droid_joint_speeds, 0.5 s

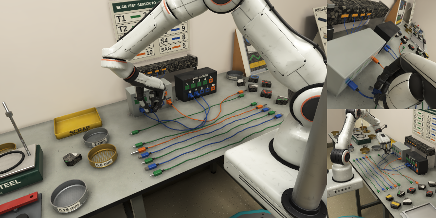R joints -41 35 87 -61 95 106, 570 267 75, 3 1 -100, 15 -99 0, 8, tips 21 51 176, 33 81 178, 9 81 178, -14 61 80, -31 59 72. Torso joints 468. Base. Camera -234 552 539, 80 -34 -49, -44 -90 -9

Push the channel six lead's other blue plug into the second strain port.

[0.11, 0.22, -0.23, 0.03, 0.14, 0.11, 1.00, 0.000, 0.000, 0.000, 0.000, 0.000, 0.000, 0.000, 0.000, 0.000, 0.000, 0.000, 0.000, 0.000, 0.000, 0.000, 0.000, 0.000, 0.000, 0.000]
